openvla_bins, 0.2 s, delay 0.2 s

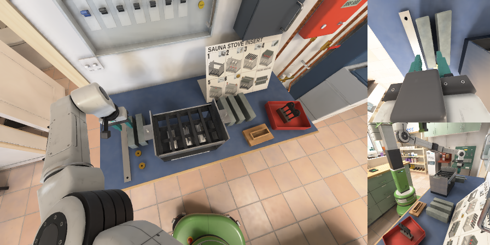R -276 17 578, 0 41 91, 97 -24 10, 40. Camera 651, 0 -41 -91

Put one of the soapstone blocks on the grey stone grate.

128 128 129 128 128 128 108
